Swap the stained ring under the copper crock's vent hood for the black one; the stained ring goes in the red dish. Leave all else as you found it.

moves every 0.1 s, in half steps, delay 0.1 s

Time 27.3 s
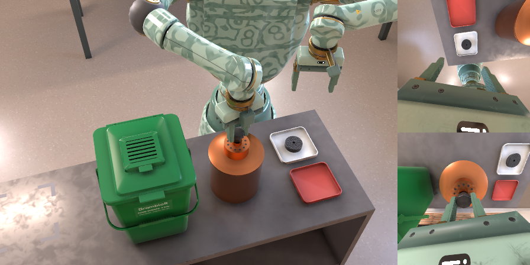C550 R515726438499600499582501557032e462666485 L569719472500600500400500506088e638660496

R498508501501394498500
R498508501501396498500
R498506501501396498500
R498508501501396498500
R498508501501394498500
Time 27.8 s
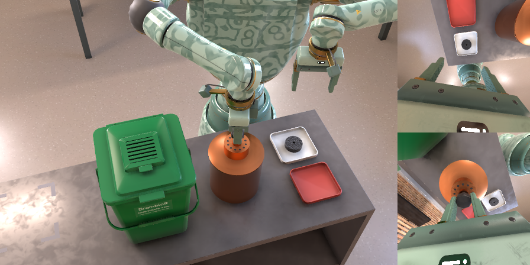C550 R515726438500600499497501600032e462665486 L569719472500600500400500506088e638660496

R498508501500396500500
R499508502498394499500
R500506500499394498500
R500508500499402498500
R500508500499438498500
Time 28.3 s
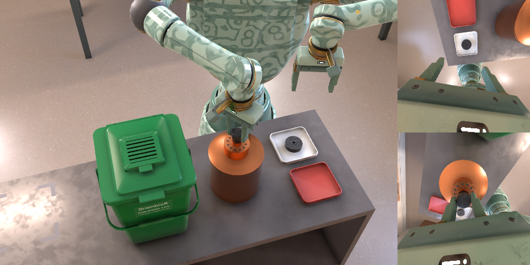C550 R515726438500600501415499553032e462664486 L569719472500600500400500506088e638660496

hold
R500508500499496498500
hold
R500500500500500500500
hold
hold
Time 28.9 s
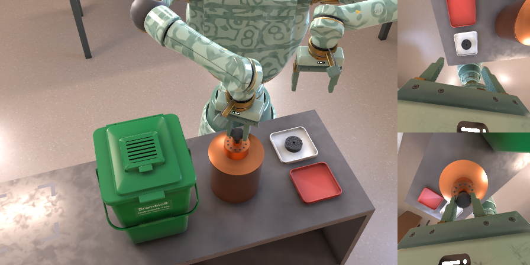C550 R515726438499600500407499537032e463664486 L569719472500600500400500506088e638660496

hold
R500504500500506500515
R499506502499514498500
R499504502499530498500
R500500500500550500500
R500498500502574501500
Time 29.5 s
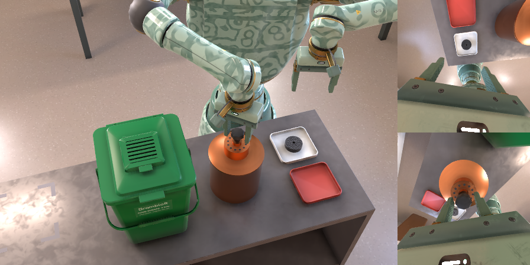C550 R515727438500600500412500548047e462664486 L569719472500600500400500506088e638660496

R500498500502594501500
R499498502502602501500
R499498502501604502500
R499498502501602502500
R499500502500602500500
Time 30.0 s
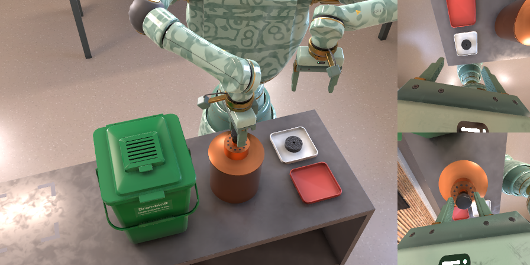C550 R515727438500600500478500598047e462665486 L569719472500600500400500506088e638660496

R499500502500602500500
R500498500502602501500
R500498500501604502500
R499498502501602502500
R499498502502602501500
